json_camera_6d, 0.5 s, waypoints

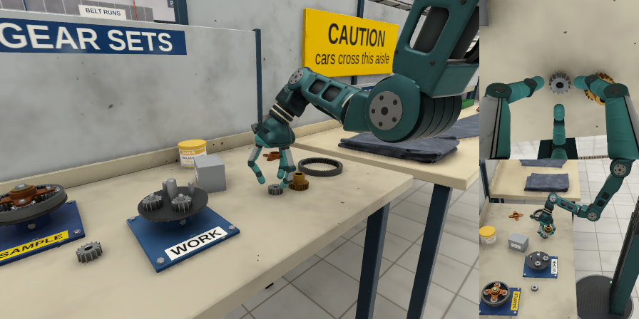R 94 49 652, 5 95 31, 100 -4 -3, 51, tips 0 -34 152, 29 17 152, -29 17 152. Base. Camera 295, -5 -95 -31
{"arm": {"position": [0.094, 0.049, 0.652], "rotation": [0.011, -0.310, 0.951, 0.999, -0.044, -0.026], "gripper": 0.051, "thumb": [0.000, -0.034, 0.152], "index": [0.029, 0.017, 0.152], "middle": [-0.029, 0.017, 0.152]}, "base": [0.000, 0.000, 0.000]}

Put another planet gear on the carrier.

{"arm": {"position": [0.093, 0.071, 0.660], "rotation": [-0.138, -0.300, 0.944, 0.989, -0.091, 0.115], "gripper": 0.033, "thumb": [0.000, -0.024, 0.150], "index": [0.016, 0.009, 0.148], "middle": [-0.016, 0.009, 0.148]}, "base": [0.000, 0.000, 0.000]}
